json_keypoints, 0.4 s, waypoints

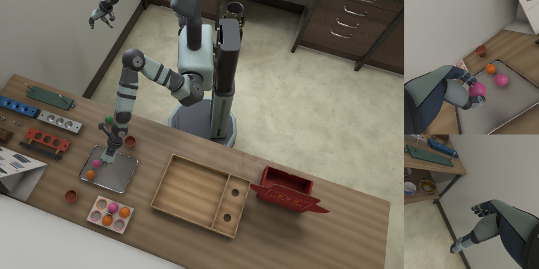R 537 -223 199, 0 1 -100, 100 1 0, 81, tips 13 -10 103, 18 89 104, 3 90 105, -11 90 102. L 457 471 96, 28 -8 -96, -31 -95 -1, 33, tips 13 -16 104, 20 -60 105, 6 -61 106, -9 -34 51. Base. Camera 46 899 1354, -2 -40 -92, -100 1 2
{"right": {"points": [537.1, -223.8, 318.9, 487.1, -223.7, 198.8, 587.7, -222.8, 199.0], "thumb": [12.5, -10.3, 103.3], "index": [17.7, 89.0, 104.3], "middle": [3.3, 89.6, 105.3], "ring": [-10.6, 89.9, 102.2]}, "left": {"points": [423.5, 481.4, 210.6, 448.9, 446.4, 95.6, 465.4, 496.3, 96.1], "thumb": [13.2, -15.5, 104.2], "index": [19.6, -60.2, 105.2], "middle": [5.6, -61.1, 105.6], "ring": [-8.6, -33.6, 51.0]}, "base": [0.0, 0.0, 0.000]}

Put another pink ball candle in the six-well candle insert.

{"right": {"points": [538.5, -222.4, 318.4, 488.3, -222.4, 198.4, 588.9, -221.4, 198.5]}, "left": {"points": [438.5, 569.5, 218.1, 468.9, 543.7, 103.4, 476.5, 581.0, 103.3], "thumb": [13.9, -26.9, 102.2], "index": [19.0, -54.9, 104.2], "middle": [4.6, -54.5, 103.5], "ring": [-8.6, -34.6, 48.0]}, "base": [0.1, 0.1, 0.000]}
